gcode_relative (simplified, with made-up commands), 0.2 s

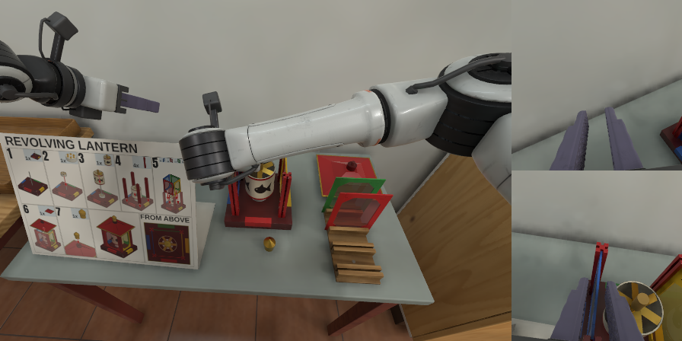R 541 53 180, 72 -3 -69, -5 -100 0, 24. L 616 254 277, 74 -28 -62, -35 -94 0, 24. Base. Head 0 47. Camera 150 0 550, 69 0 -73, 0 -100 0

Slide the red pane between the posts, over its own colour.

T1 G91 G1 X-8.0 Y0.6 Z25.6 A0.0 B0.0 C1.0 S23.7
